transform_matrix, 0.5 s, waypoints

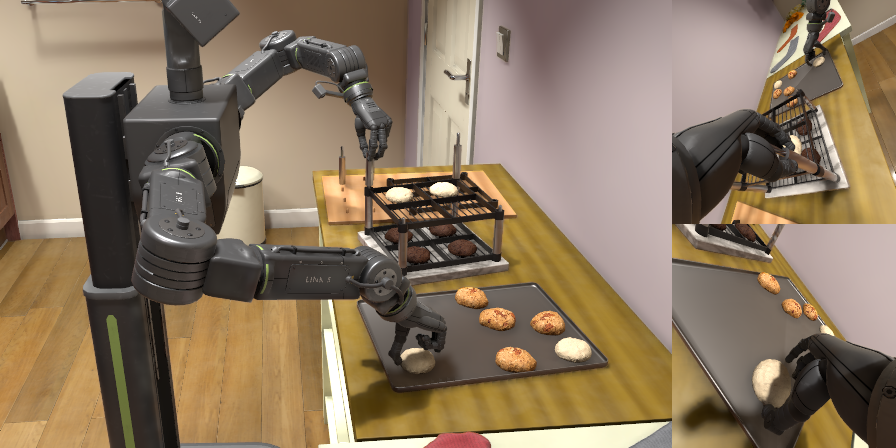R 454 -346 884, 0 0 -100, 89 46 0, 42, tips 12 2 99, 13 77 101, 6 37 62, -8 34 55, -18 33 50. L 401 144 1065, 1 0 -100, -60 80 0, 10, tips 12 -27 105, 21 -50 105, 5 -51 105, -8 -36 47, -18 -35 43. Camera 319 -1362 1551, 0 92 -39, 100 -1 -1
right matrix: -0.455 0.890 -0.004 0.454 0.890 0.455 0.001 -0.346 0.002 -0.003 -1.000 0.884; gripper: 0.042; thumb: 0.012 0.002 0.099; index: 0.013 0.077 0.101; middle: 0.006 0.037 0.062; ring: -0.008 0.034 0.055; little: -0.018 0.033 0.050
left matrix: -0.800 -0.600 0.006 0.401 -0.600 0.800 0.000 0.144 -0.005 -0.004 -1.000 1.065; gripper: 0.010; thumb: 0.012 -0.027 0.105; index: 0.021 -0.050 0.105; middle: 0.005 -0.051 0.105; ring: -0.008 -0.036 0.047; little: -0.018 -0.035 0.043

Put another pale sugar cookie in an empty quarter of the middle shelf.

right matrix: -0.449 0.894 -0.003 0.454 0.894 0.449 0.001 -0.346 0.002 -0.002 -1.000 0.872; middle: 0.006 0.037 0.061; little: -0.017 0.033 0.050
left matrix: -0.800 -0.600 0.007 0.401 -0.600 0.800 0.000 0.144 -0.005 -0.004 -1.000 1.056; gripper: 0.000; thumb: 0.014 -0.042 0.099; index: 0.019 -0.041 0.102; middle: 0.004 -0.045 0.102; little: -0.018 -0.034 0.044
